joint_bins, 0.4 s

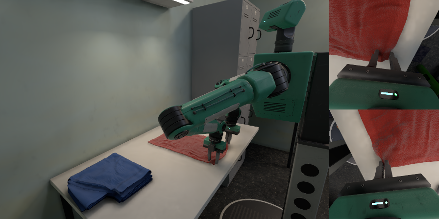R joints 69 16 -117 127 -130 81 34, 281 -20 33, 7 0 -100, 100 -6 7, 4. L joints 66 51 -118 136 40 -72 4, 295 200 16, 5 -1 -100, -100 6 -5, 32. Torso joints 711. Base. Camera 1 1029 572, 57 -77 -29, -81 -58 -4

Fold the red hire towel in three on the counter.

128 128 128 128 128 128 128 2 129 127 129 126 132 129 126 52 128 128 128 128
